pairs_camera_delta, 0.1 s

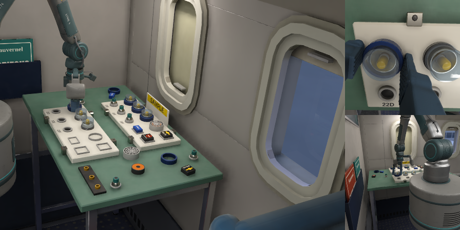R -397 -26 1707, -10 91 41, 22 42 -88, 57. Base. Camera 755, 9 -91 -41

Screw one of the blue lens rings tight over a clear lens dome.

position x=-2 y=+0 z=+0 rotation rx=-0.3 ry=+3.0 rz=+1.4 grip=-4 | base forward=+0 left=+0 turn_left=+0.0
